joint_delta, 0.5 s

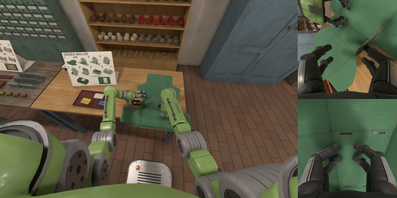R joints -17 -1 55 33 33 -105 -130, 516 -63 18, 0 0 -100, -100 0 0, 31, tips 19 -23 147, 18 24 147, -18 22 147, -18 -22 147. L joints 13 1 33 60 84 -104 -50, 577 114 103, 29 -74 -61, -22 57 -79, 81, tips 18 50 146, 18 -47 147, -18 -47 147, -18 47 147. Torso joints 755. Base. Camera 103 10 811, 56 7 -82, 12 -99 0

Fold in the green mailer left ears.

R501499494501497508495501t500500500i500500501m500502500r500499500 L567492519483582368490497t500497500i500500500m500500500r500500500 B500500500
